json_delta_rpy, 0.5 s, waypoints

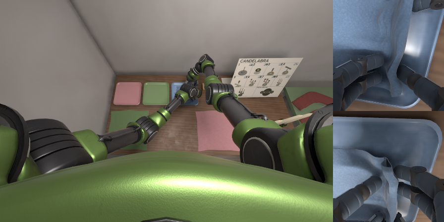R 620 -195 37, -22 -1 -98, 11 -99 -1, 14, tips 0 -17 145, 12 14 146, -12 14 146. L 529 -196 35, 25 1 -97, 11 -99 2, 14, tips 0 16 144, 12 -14 146, -12 -15 146. Base. Head 0 69. Camera 91 -2 882, 36 0 -93, 0 -100 0

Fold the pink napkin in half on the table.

{"right": {"position": {"x": -0.6, "y": -11.5, "z": -1.4}, "rotation": {"roll": 0.0, "pitch": 0.1, "yaw": 0.0}, "grip": 0.23, "thumb": {"thumb_x": 0.0, "thumb_y": -8.0, "thumb_z": 1.0}, "index": {"index_x": 0.0, "index_y": 9.0, "index_z": 1.0}, "middle": {"middle_x": 0.0, "middle_y": 9.0, "middle_z": 1.0}}, "left": {"position": {"x": 0.0, "y": -12.3, "z": -0.7}, "rotation": {"roll": 0.0, "pitch": -0.1, "yaw": -0.1}, "grip": 0.22, "thumb": {"thumb_x": 0.0, "thumb_y": 5.1, "thumb_z": 0.2}, "index": {"index_x": 0.0, "index_y": -7.9, "index_z": 0.2}, "middle": {"middle_x": 0.0, "middle_y": -6.8, "middle_z": 0.3}}, "base": {"forward": -0.1, "left": -0.1, "turn_left": 0.0}}
